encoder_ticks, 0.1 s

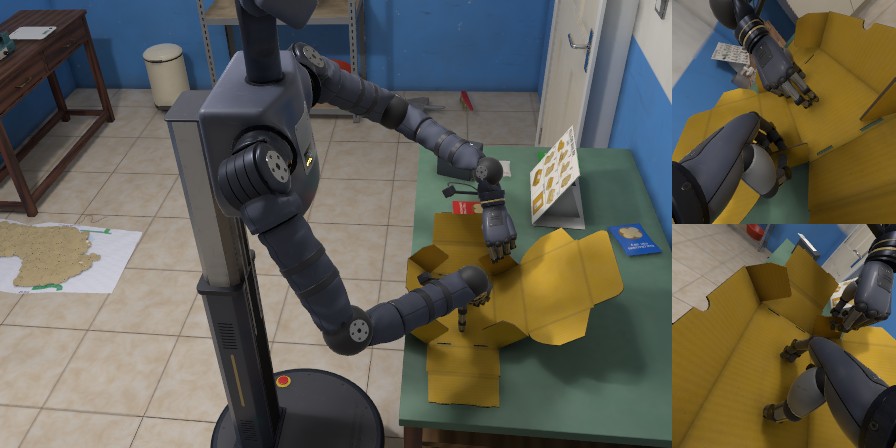R joints 30 21 -53 80 64 -57 -49, 470 -24 836, 0 1 -100, 15 99 1, 77, tips 16 0 124, 25 91 126, 7 92 124, -9 40 65, -21 39 58. L joints 45 35 -65 79 82 -49 -61, 544 118 885, 18 1 -98, -8 100 0, 0, tips 15 -37 106, 19 -51 108, 7 -45 61, -10 -42 56, -22 -41 51. Torso joints 840. Base. Camera 385 -1195 1987, -14 79 -60, 99 13 -6
2389,2290,1442,2956,2773,1399,1495,77,16,0,124,25,91,126,7,92,124,-9,40,65,-21,39,58,2557,2448,1304,2950,2980,1491,1351,0,15,-37,106,19,-51,108,7,-45,61,-10,-42,56,-22,-41,51,840,0,0,2048

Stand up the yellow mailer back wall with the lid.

2388,2284,1439,2934,2771,1406,1484,75,15,2,124,24,91,126,6,92,125,-10,40,65,-21,39,58,2519,2480,1296,3011,2938,1532,1376,0,20,-53,96,23,-36,96,6,-45,63,-10,-42,56,-21,-42,51,839,0,0,2048
